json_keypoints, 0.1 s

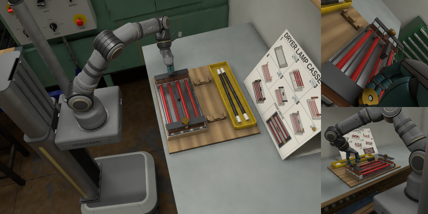R 438 155 100, 0 0 -100, -1 -100 0, 22, tips 14 22 104, 20 56 105, 6 56 106. Base. Camera 438 -778 1009, -6 63 -78, 99 -8 -13
{"arm": {"points": [438.1, 154.7, 220.5, 437.9, 176.2, 100.5, 437.6, 134.3, 100.4], "thumb": [13.7, 21.7, 104.3], "index": [20.0, 55.9, 105.1], "middle": [5.8, 56.4, 105.6]}, "base": [0.0, 0.0, 0.000]}

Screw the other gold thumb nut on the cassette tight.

{"arm": {"points": [437.6, 154.7, 220.9, 440.1, 176.5, 101.0, 434.6, 133.8, 100.8], "thumb": [13.7, 20.6, 104.4], "index": [20.0, 56.8, 105.1], "middle": [5.9, 57.5, 105.6]}, "base": [0.1, 0.1, 0.000]}
